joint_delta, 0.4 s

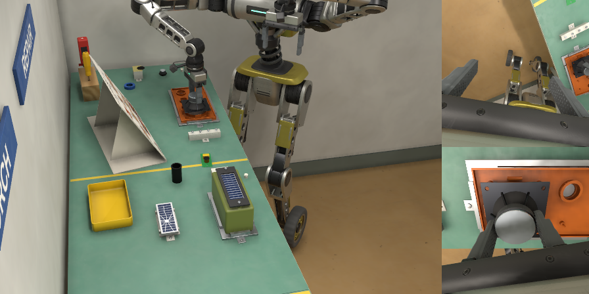R joints 97 49 -125 132 -108 65 -59, 298 -182 80, 0 0 -100, -59 -81 0, 56. L joints 135 48 -105 112 124 -97 61, 356 191 385, 0 0 -100, 0 -100 0, 110. Torso joints 449. Base. Camera 1948 805 1090, -74 -39 -54, -47 88 1

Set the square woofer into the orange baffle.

R482503509496488503499490 L499501500502499502501500 T501 B500500500
